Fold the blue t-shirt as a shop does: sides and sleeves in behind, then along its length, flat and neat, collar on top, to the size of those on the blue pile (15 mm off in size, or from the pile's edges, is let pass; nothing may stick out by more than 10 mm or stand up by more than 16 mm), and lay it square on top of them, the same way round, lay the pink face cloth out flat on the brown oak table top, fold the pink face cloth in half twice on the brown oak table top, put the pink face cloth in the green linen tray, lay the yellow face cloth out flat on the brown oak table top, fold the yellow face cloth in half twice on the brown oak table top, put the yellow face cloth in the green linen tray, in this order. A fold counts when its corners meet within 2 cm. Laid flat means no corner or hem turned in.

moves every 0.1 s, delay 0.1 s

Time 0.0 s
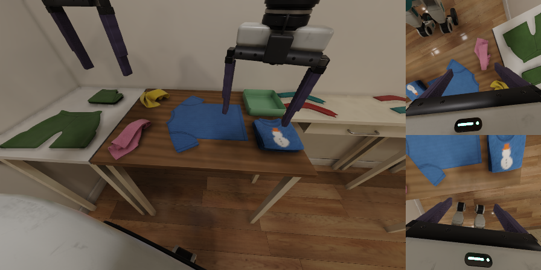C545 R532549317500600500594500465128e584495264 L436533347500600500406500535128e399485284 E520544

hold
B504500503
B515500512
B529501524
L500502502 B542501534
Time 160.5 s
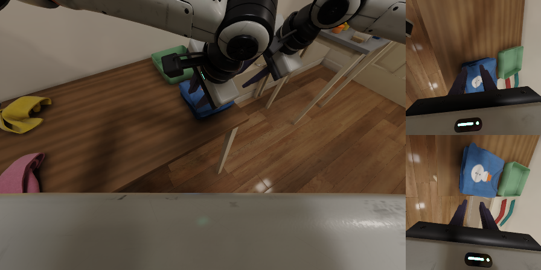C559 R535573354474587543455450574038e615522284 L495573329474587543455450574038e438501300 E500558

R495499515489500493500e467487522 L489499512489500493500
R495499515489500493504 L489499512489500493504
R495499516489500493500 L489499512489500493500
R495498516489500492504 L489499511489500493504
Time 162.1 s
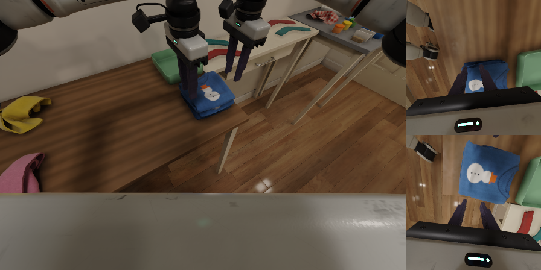C559 R528578361498600504448495585030e580518302 L492578339498600503448496585031e427514303 E500558

R497513485497500498500 L516512496498500498500
R496513486 L514512497498500498500
R497512491 L508512498
R499512497499500500500e499502501 L503512499
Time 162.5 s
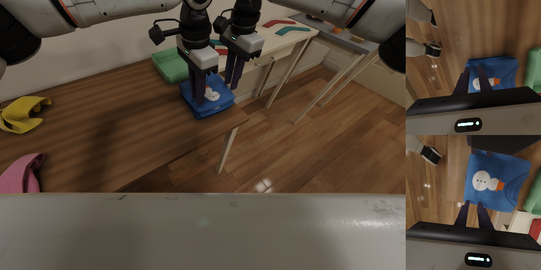C559 R527583355500600501448499585024e581520302 L498583337500600500448500585024e431516304 E500558

R500512500 L500512500
R500511501 L500512500
R500512500 L500512500
R500512500 L500512500
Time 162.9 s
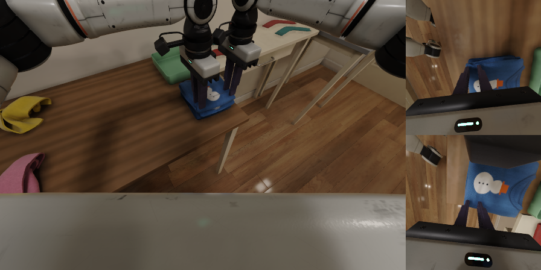C559 R526589354500600500448500585024e581522303 L498589337500600500448500585024e431520305 E500558

R500512500 L499512500
R500511500 L499511500
R500507500 L500507500
hold
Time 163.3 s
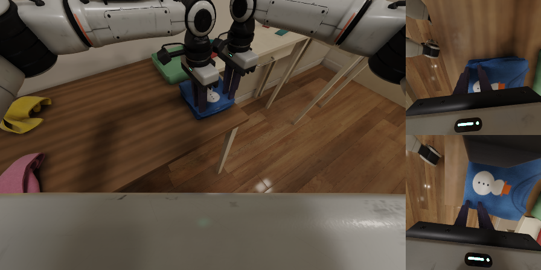C559 R526592354500600500448500585024e581524303 L498592337500600501448500585024e430522305 E500558

L499505501
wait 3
R500506500 L499505500
R500507500
L499506500
hold
hold
R500508501
hold
R500507500
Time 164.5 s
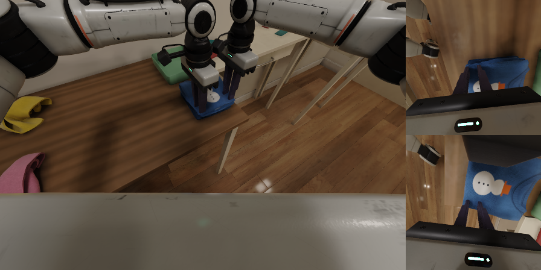C558 R526592354500600501448499585024e581524303 L498593337500600501448499585024e430522305 E500558

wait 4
R500507501 L499506501
R499506502499499500500 L499505501498499500500
R499506503
R498506503500498500500 L498504501499498501500
R498505503
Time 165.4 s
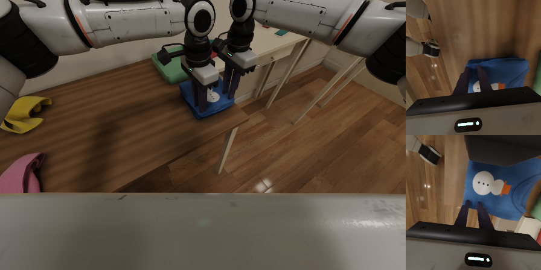C558 R526592355500600500447500585024e581524303 L498592337501600500447500585024e430522305 E500558

R498505503500498500500 L498504501500498500500
R497505504 L498504502499498500500
R497505504500499500500 L498504502499498501500
R498505504500498500500
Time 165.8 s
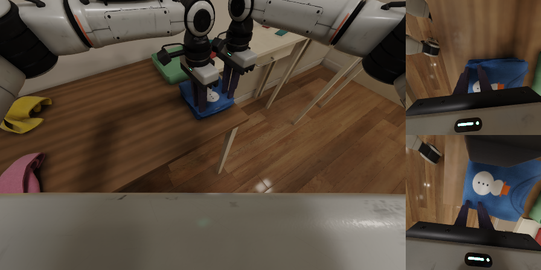C558 R525592356500600500445500584024e580524304 L498592338501600500445500583024e430522305 E500558

R498505504 L497504502500498500500
R498505503501499500500
R498505502
hold
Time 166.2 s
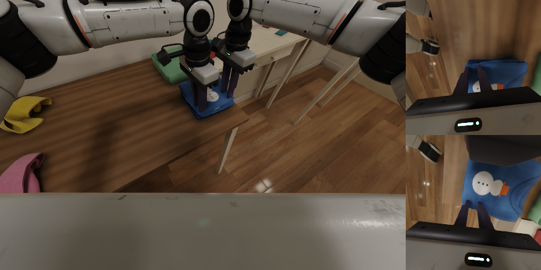C558 R525592356500600500443500582024e579524304 L498592338501600500443500582024e430522305 E500558

hold
R498493503503500502493
R499483504505501504500
R500484506507501504500
R501490507507501504490
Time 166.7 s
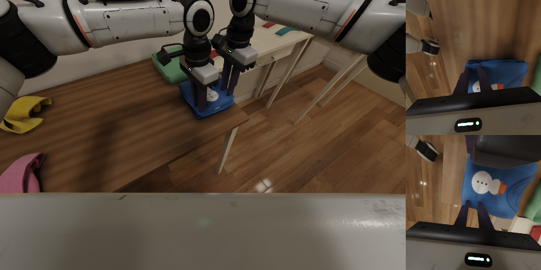C559 R525588357497600505444494583017e583522302 L498592338501600500443500582024e430522305 E500558

R501496512506501505495
R502498518506501505500
R502499524506501504500
R502499528506502504496
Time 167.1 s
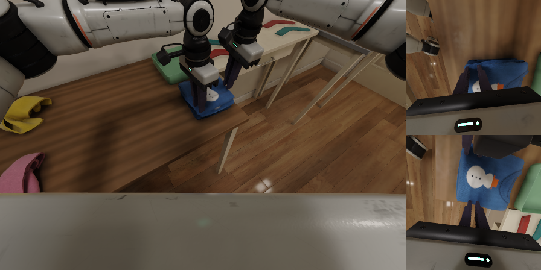C559 R525586362491599514446483582011e586523301 L498592338501600500443500582024e430522305 E500558

R501500529507501504500e498501501
R500500529507501504488
R498499527506501504500
R496500525506501504500
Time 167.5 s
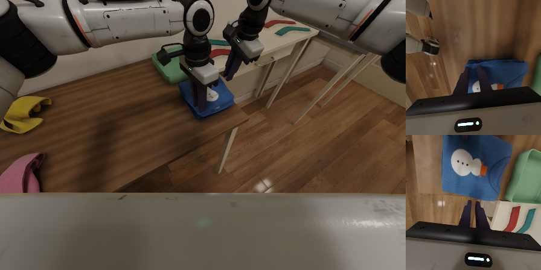C559 R526585374485596524449472581004e585524302 L498592338501600500443500582024e430522305 E500558

R494504524
R493508523
R493511519
R495514514
